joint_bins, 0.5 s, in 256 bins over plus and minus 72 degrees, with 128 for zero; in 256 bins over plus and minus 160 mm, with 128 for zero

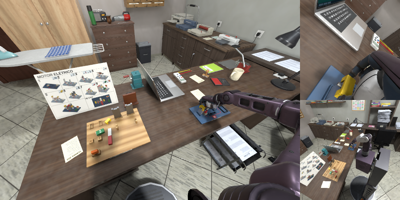R joints 92 77 -121 83 99 -25 -6, 489 -447 88, 0 1 -100, 99 11 0, 18, tips 12 18 104, 13 60 105, 5 38 53, -9 36 47, -19 35 43. Torso joints 660. Base. Head -13 46. Camera 129 -21 613, 68 -15 -72, -22 -98 0

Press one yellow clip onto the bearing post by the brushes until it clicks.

129 129 129 129 127 126 128 112 127 102 133 126 154 133 128 127 133 128 127 131 128 128 130 128 128 128 128 128 128
